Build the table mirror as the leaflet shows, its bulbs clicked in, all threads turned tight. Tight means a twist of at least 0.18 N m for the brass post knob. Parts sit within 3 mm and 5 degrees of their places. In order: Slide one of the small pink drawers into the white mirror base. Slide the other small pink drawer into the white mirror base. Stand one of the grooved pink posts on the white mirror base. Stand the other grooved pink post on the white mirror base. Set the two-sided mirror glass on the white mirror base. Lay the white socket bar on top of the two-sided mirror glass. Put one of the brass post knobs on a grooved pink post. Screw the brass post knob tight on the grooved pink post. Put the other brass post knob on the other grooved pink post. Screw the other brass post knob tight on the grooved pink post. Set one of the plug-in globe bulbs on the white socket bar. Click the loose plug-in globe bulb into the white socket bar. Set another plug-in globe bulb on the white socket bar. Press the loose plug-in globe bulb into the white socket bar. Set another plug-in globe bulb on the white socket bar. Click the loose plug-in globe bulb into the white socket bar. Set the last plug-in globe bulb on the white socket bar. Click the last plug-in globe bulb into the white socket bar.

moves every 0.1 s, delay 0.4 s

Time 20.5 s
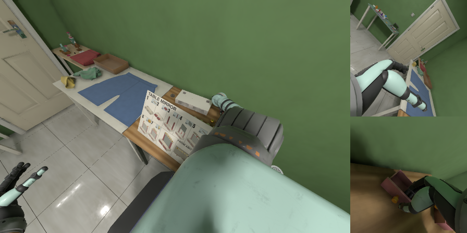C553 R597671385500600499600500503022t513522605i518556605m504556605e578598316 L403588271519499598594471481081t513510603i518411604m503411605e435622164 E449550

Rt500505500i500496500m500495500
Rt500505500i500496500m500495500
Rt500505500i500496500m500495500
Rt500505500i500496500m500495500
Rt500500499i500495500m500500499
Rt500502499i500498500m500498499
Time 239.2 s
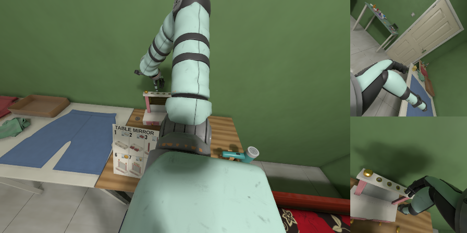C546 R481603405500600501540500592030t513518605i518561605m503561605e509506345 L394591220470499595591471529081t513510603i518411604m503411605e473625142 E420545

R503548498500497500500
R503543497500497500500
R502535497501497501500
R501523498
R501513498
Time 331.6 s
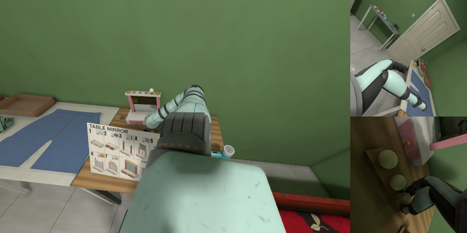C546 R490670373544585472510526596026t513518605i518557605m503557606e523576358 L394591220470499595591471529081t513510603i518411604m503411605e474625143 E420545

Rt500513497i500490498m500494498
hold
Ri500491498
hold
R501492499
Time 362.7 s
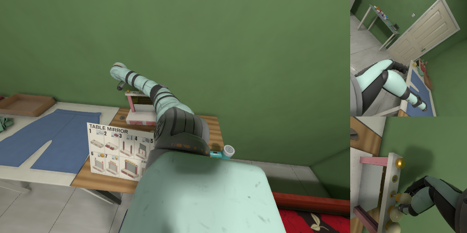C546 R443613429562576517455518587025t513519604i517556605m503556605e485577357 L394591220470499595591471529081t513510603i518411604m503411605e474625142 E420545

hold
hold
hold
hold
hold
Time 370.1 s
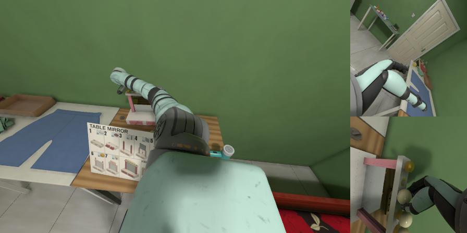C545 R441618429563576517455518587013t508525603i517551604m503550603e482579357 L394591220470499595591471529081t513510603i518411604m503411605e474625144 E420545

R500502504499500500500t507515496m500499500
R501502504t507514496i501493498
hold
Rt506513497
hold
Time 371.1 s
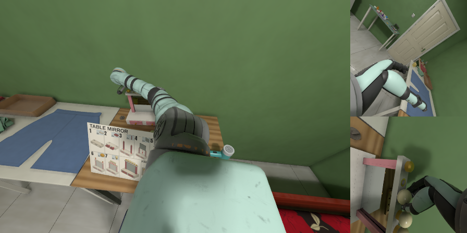C545 R441618429563576517455518588013t508525604i518551605m503550604e482579357 L394591220470499595591471529081t513510603i518411604m503411605e474625144 E420545

R501486498t501502500i500497499m500503501
R501489498
R501493498
hold
hold
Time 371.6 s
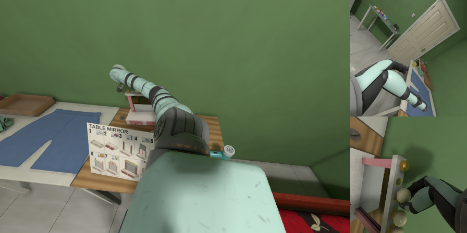C546 R442614428563576517454518587015t510525604i518554605m504551604e484578356 L394591220470499595591471529081t513510603i518411604m503411605e474625142 E420545

hold
hold
R501496498
R500494498
R500493499
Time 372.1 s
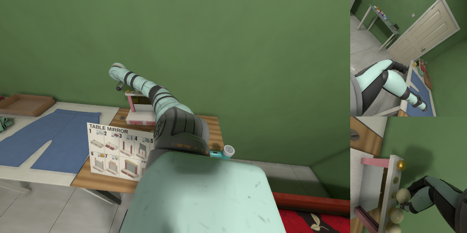C546 R442613428563576517454518587016t510525604i518553605m504553605e484577357 L394591220470499595591471529081t513510603i518411604m503411605e474625142 E420545

R501493499501501501500
R501494498
hold
R501500499
R501502499
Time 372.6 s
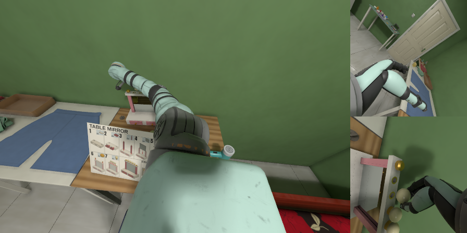C546 R441611428563576517455518587016t510525604i518553605m504553605e484577357 L394591220470499595591471529081t513510603i518411604m503411605e475625142 E420545

R501503499
R501504499
R501504498
R501504498
R501503499
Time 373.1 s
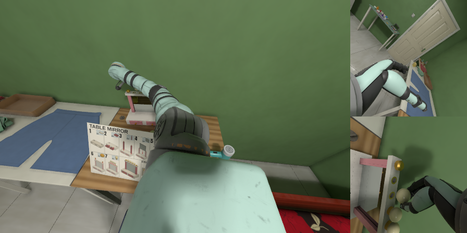C546 R441612428563576517455517588016t510525604i518553605m504553605e484577357 L394591220470499595591471529081t513510603i518411604m503411605e474625142 E420545

R501503499
R501504499
R501504499
R501503499
R501503498
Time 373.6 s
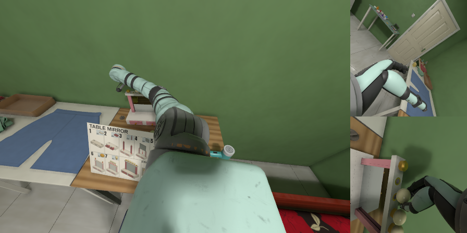C546 R441615428563576517455517587016t510525604i518553605m504553605e484578356 L394591220470499595591471529081t513510603i518411604m503411605e474625142 E420545

R501503498
R501504499
R501505499
R500506499
R501508500t501506499i500497500m500499500
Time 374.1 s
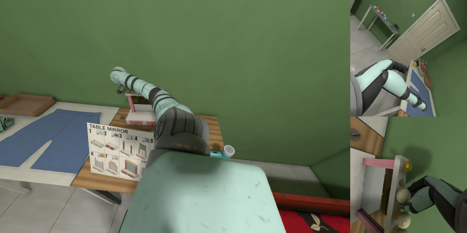C546 R441618428563576517455517588016t510525604i518553605m504553605e484579356 L394591220470499595591471529081t513510603i518411604m503411605e474625143 E420545

R501511500t501508498i501496500
R501513500t505510497i501495499m500498499
R502515500i501496499
R502517501t506510498m500499500
R500502504500500500500t506515497i501495499m500498500
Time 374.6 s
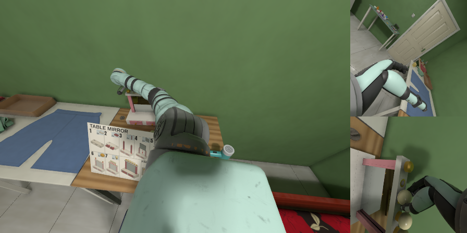C545 R441619429562576518455516588016t508523604i517551605m504553605e482580357 L394591220470498595591471529081t513510603i518411604m503411605e474625144 E420545

Rt506522493i501490497m500496498
R500503503499500500500t505522493i500487496m500495498
Ri500487495m500495498
Ri500488496
Ri500488495
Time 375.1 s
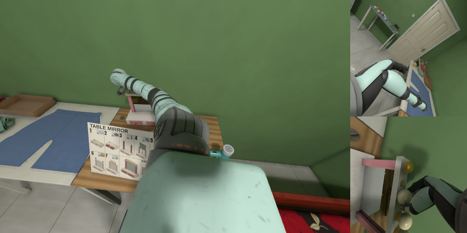C545 R441618429562576519455515588014t509524604i517551605m504552604e483580356 L394591220470499595591471529081t513510603i518411604m503411605e474625143 E420545

Ri499489496m500497499
R500500500t505514497i499493498m500499500
R501496500t505510498i500495499m501500500
R501491500t504507499i500496499
R501487499t503504499i500497499m500501500
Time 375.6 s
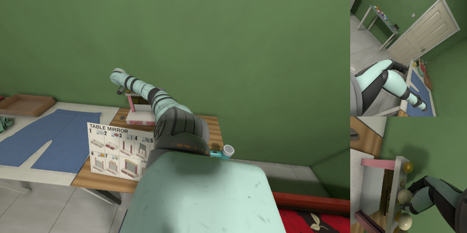C545 R441618429562576519455515588013t508524604i517551605m503551604e482580357 L394591220470499595591471529081t513510603i518411604m503411605e474625143 E420545

R501486498t501503499i500497499m499501500
R501487498i500497499
R501491499t501503499i500497499
Ri500496499
hold
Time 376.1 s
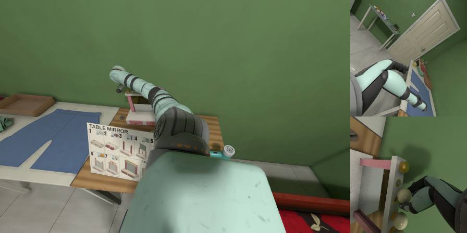C546 R441615429562576518455516588016t511524604i518553606m504552605e484578356 L394591220470499595591471529081t513510603i518411604m503411605e475625142 E420545

Rt500505499i500495498
R501498498t500506499m500499500
R501496497i499495498
R502494497499500500500t501507499i499494499
R502493498
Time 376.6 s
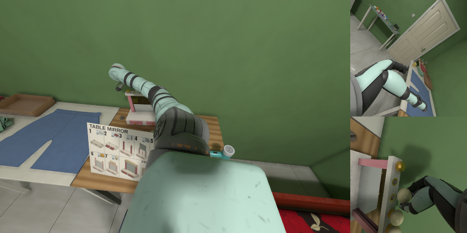C546 R441613429562576518455516588016t511524604i518553605m503553605e483578356 L394591220470499595591471529081t513510603i518411604m503411605e474625142 E420545

R502493498499499499500t501507498i500493498
R502494497i500494498
R501495497499500500500t500505499i500495498
R501498498t501504499i500496499m501500500
R501501499
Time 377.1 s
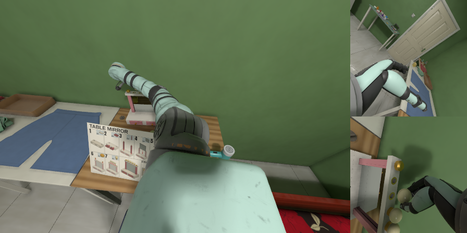C546 R441611428563576518454517587015t510524604i518553606m503552605e484577357 L394591220470499595591471529081t513510603i518411604m503411605e474625142 E420545

R501503499
R501503499i499495498
R501504498
R501504498
R501503499t500507499i500494498
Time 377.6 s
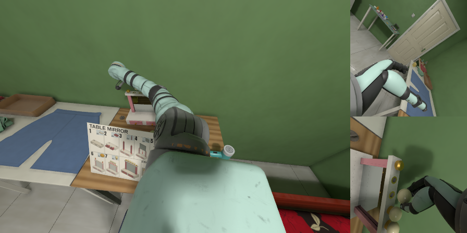C546 R441611428563576517454518587016t510524604i518553605m504552605e484577357 L394591220470499595591471529081t513510603i518411604m503411605e474625143 E420545

R501503499t500509498i500492498m500499499
R501503499
R501504499
R501504498t502507499i499494498m500499500
R501503498t503506499i499495498
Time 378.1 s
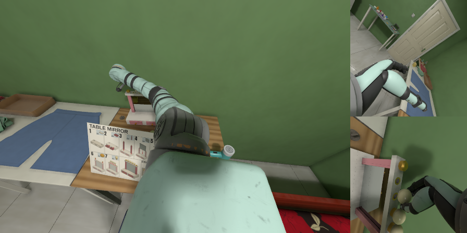C546 R441614428563576517454518587015t510524604i518552605m504552605e484578356 L394591220470499595591471529081t513510603i518411604m503411605e474625142 E420545

R501503499t503505499i499496498
R501504499t502504499i499497499m499500500
R501504499
R501504498t501506499i500496499
R501506499t502510498i500494499m500498500
